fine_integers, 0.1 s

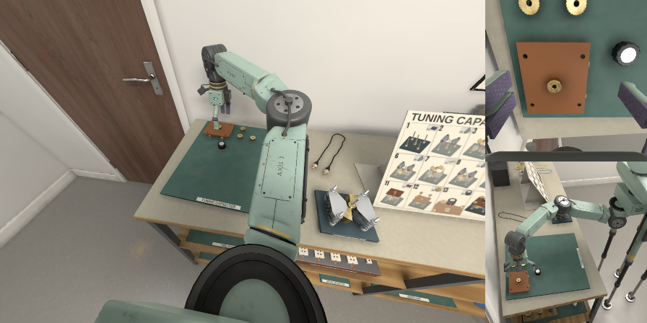R 836 197 84, -2 0 -100, -100 8 2, 117. Base. Camera 234 12 495, 67 10 -74, 15 -99 0
83622,19692,8372,21281,-22984,-205,11652,0,0,0

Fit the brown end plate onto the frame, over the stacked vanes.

85139,21443,7014,21343,-23056,-64,11653,-5,-6,0
